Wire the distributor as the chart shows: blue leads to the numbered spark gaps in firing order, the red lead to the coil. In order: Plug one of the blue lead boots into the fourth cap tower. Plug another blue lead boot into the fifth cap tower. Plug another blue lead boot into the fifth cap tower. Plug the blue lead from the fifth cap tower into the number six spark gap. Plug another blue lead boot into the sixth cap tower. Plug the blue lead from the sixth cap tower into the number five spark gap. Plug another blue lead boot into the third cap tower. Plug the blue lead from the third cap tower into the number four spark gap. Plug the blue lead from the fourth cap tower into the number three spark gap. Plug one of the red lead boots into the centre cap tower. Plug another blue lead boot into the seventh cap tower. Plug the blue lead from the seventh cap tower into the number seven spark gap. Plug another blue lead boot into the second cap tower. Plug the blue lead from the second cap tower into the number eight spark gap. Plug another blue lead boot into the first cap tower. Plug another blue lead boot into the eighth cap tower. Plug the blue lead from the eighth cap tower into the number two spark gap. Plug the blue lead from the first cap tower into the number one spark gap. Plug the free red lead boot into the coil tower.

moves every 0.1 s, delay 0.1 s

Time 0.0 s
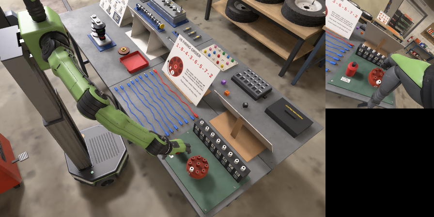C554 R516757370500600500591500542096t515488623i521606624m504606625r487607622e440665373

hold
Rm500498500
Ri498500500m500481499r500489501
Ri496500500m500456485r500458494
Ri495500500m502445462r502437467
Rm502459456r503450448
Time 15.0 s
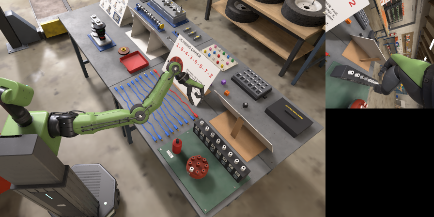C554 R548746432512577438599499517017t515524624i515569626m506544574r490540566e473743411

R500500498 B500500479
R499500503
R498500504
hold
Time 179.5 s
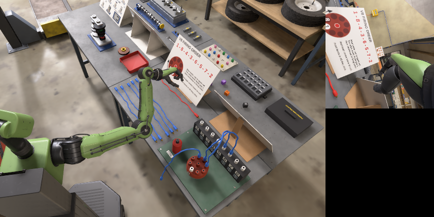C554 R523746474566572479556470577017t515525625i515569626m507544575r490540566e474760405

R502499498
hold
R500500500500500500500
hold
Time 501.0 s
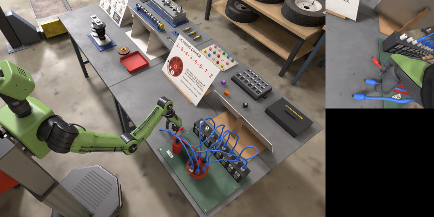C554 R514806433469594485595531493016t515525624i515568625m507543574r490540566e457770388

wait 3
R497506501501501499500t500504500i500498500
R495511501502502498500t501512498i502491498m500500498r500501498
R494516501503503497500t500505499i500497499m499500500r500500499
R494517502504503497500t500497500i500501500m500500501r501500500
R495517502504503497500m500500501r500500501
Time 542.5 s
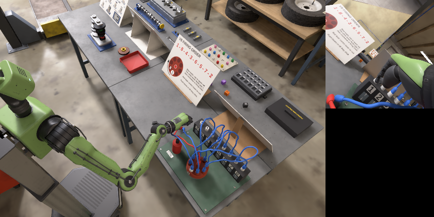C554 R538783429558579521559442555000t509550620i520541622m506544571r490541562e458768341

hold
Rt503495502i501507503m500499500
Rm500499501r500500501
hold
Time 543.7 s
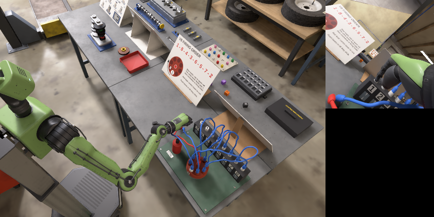C554 R538783429558579521559442555000t509548620i521545624m506543569r490541561e458769341

R493490501501511507500
R488483498502518512500i501503501
R483479493502523516500
R479478487502526518500
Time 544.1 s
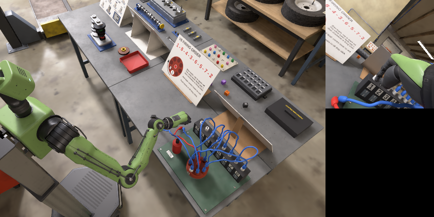C554 R534779427550585514575449542000t509548620i521545624m506544568r490542560e458770345

R478479482501526518500
R483483486502523516500t501496501i500504502r500499501
R491487495505518513500t501490502i500508503m500500503r500499503
R497492501504511508500t501485502i499514504m500500505r500499505
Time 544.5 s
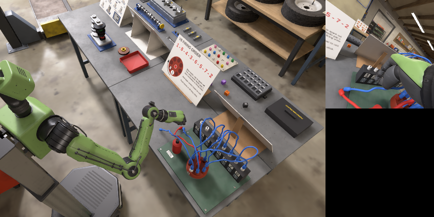C554 R526772422531595503594468511000t509546621i522548625m506543568r490541561e461769356

Rt501486501i498513502m500500505r500499505
R500500499500501501500t501492501i498508501
Rt502497501i498505500
Ri498504499
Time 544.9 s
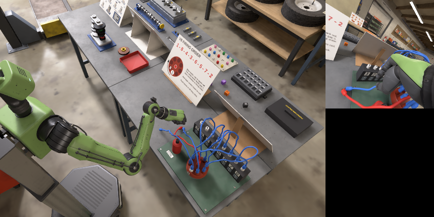C554 R525770422527596504596473503004t511532622i520558628m506543574r490540566e462769361

Rt502500501
Ri498502498 B502500500
B511500500
Rt501500500 B525500500
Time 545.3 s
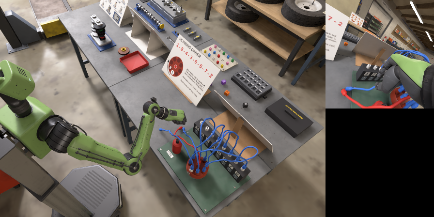C554 R525770422527596504596473503006t513531624i517562626m506543574r490540566e462769361

R502501503500500500500i499500500 B541500500
B552500500
Rt501501501 B558500500
B559500500
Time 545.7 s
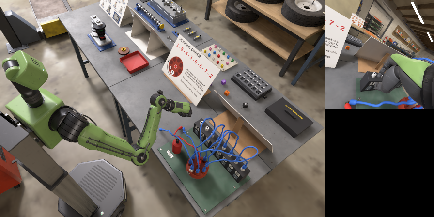C554 R535771437527596504596473503006t514531624i516562626m506543574r490540566e471769373

B554500500
B543500500
B528500500
B513500500
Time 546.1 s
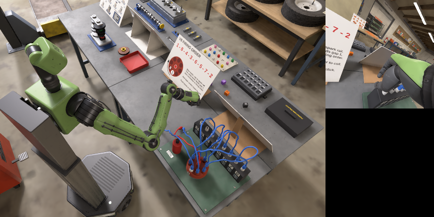C554 R548771455527596504596473503005t514532625i516562626m506543574r490540566e483769392

hold
hold
hold
hold
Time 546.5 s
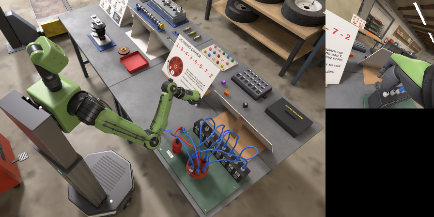C554 R548770455527596504596473503005t514532625i516562626m506543574r490540566e485769394

hold
hold
hold
R497508499501504504500t501492500i499507499
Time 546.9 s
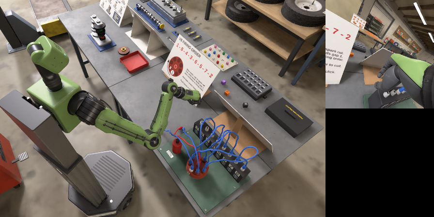C554 R548770455527596504596473503005t514532625i516562626m506543574r490540566e485769394

R495518498500507509500
R489528488496509511500t500494500
R482534477492509511500
R477538469489508511500
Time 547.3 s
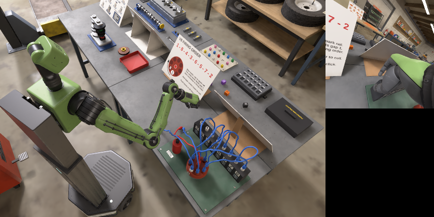C554 R544779452516599499599484494016t515525625i515569625m506543574r490540566e484770396

R477539467488506510500
R480538471490504508500
R485537478493503506500
R492533487498502503500
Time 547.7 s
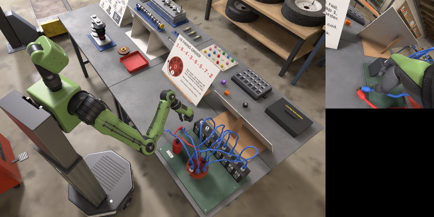C554 R535795439502599484599496488016t515525625i515569625m506543574r490540566e479774388

R497528495501501501500
R499516499
hold
hold
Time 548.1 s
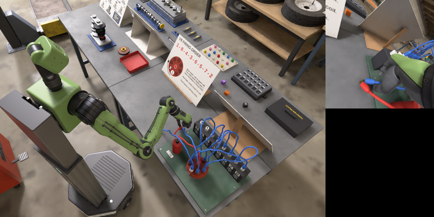C554 R534805436500599484599498487016t515525625i515569625m506543574r490540566e475777384

hold
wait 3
R501503498499500500500t500505499i500498500
R502507496498499501500t501514497i501489498m500500498r500501498
R502511494t500505499i500497500m499500500r500501500
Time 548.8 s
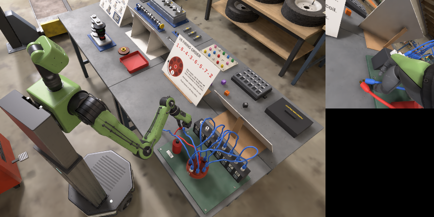C554 R534805436500599483599498487013t515527624i515568625m506543574r490540566e475777384

R502513495499499501500t501512497i501489497m500500498r500500498
R501514497t499493501i499505501m500500502r500500501
R501513500501500500500i499505501
R500510502502500500500m500500502
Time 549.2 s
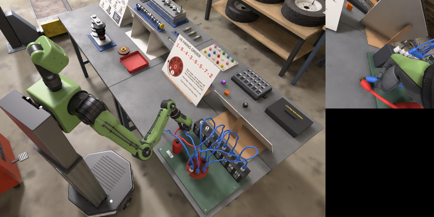C554 R535811434499598482599499488008t515531623i515565625m506543574r490540566e473778382

R499508504502500500500t500496501
R499506505503500500500
R500504506
R500503506502500500500
